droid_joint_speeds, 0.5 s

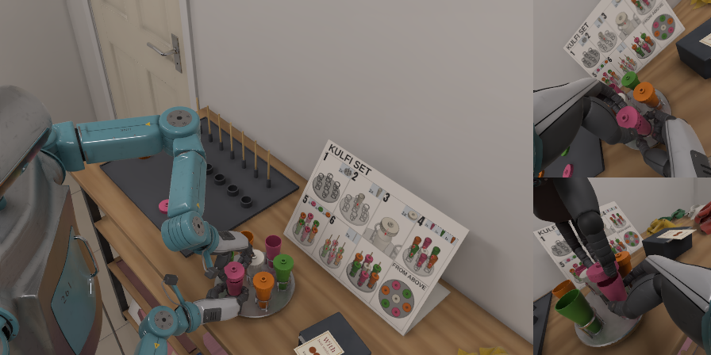R joints 40 22 -78 109 -23 -54 142, 457 76 67, 31 84 -44, 94 -35 0, 15, tips 16 26 124, 16 68 125, 6 44 63. L joints 95 18 -98 110 57 -107 128, 460 78 137, 1 0 -100, -80 -60 0, 42, tips 14 -17 124, 21 -74 126, 4 -74 125. Torso joints 338. Base. Camera 463 -661 1083, 7 74 -67, 100 -9 1

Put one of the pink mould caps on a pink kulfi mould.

[-0.01, 0.00, 0.00, -0.01, -0.01, 0.01, 0.01, 1.00, 0.000, 0.000, 0.000, 0.000, 0.000, 0.000, 0.000, 0.000, 0.000, 0.04, 0.01, -0.14, 0.01, 0.00, 0.13, 0.09, 0.72, 0.000, 0.000, 0.000, 0.000, 0.000, 0.000, 0.000, 0.000, 0.000, 0.004, 0.000, 0.000, 0.000]
